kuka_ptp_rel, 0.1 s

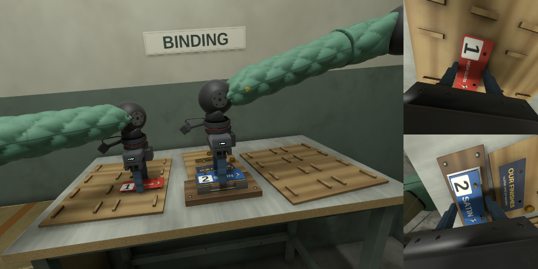R joints 118 35 -113 120 -74 74 3, 635 -58 64, 0 0 -100, 96 -26 0, 65. L joints 97 42 -95 106 95 -88 -43, 758 149 23, 0 0 -100, 96 -29 0, 55. Torso joints 451. Camera 201 147 331, 89 -33 -30, -37 -93 -7

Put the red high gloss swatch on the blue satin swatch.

R: PTP_REL {A1 0.38, A2 0.24, A3 0.38, A4 -0.12, A5 0.60, A6 0.59, A7 -0.35}
R: GRIP(69.4)
L: PTP_REL {A1 0.34, A2 -0.13, A3 0.34, A4 0.05, A5 0.40, A6 -0.46, A7 0.20}
L: GRIP(52.4)
